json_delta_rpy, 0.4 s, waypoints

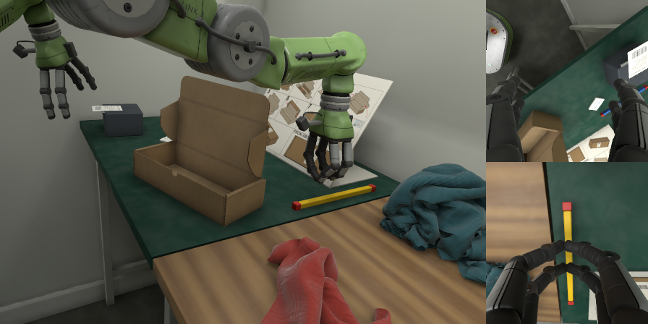R 611 -382 69, -4 -6 -100, 52 85 -7, 0, tips 19 -9 144, 18 3 142, -18 5 143, -18 -6 143. L 451 224 152, 30 -2 -95, 87 42 27, 126, tips 18 74 147, 18 -74 147, -18 -74 147, -18 74 147. Base. Camera -101 -540 371, 83 42 -38, 48 -87 9

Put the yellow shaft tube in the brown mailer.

{"right": {"position": {"x": 0.3, "y": 0.2, "z": 0.1}, "rotation": {"roll": 0.0, "pitch": -0.1, "yaw": -0.5}, "grip": 0.28, "thumb": {"thumb_x": 0.0, "thumb_y": -16.9, "thumb_z": 2.9}, "index": {"index_x": 0.0, "index_y": 22.3, "index_z": 4.1}, "middle": {"middle_x": 0.0, "middle_y": 20.5, "middle_z": 3.2}, "ring": {"ring_x": 0.0, "ring_y": -18.9, "ring_z": 3.3}}, "left": {"position": {"x": -0.1, "y": 0.1, "z": 0.1}, "rotation": {"roll": 0.0, "pitch": -0.1, "yaw": 0.0}, "thumb": {"thumb_x": 0.1, "thumb_y": -0.5, "thumb_z": 0.1}, "middle": {"middle_x": 0.0, "middle_y": -0.2, "middle_z": -0.4}, "ring": {"ring_x": 0.0, "ring_y": -0.5, "ring_z": 0.4}}}
